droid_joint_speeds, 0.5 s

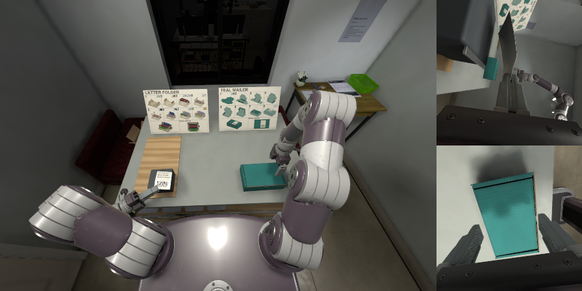R joints 18 36 15 106 -3 24 -107, 415 -309 162, -2 -2 -100, -100 -4 2, 94. L joints 65 56 61 59 -121 -91 -86, 317 288 134, 55 -83 -2, 2 -2 100, 0. Torso joints 847. Base. Camera 16 -1 865, 61 -2 -80, -4 -100 0

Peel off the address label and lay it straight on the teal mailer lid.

[0.00, 0.00, 0.00, 0.00, 0.00, 0.00, 0.00, 0.00, -0.52, -0.24, 0.39, 0.36, 0.55, 0.19, -0.43, 1.00, 0.000, 0.000, 0.000, 0.000]
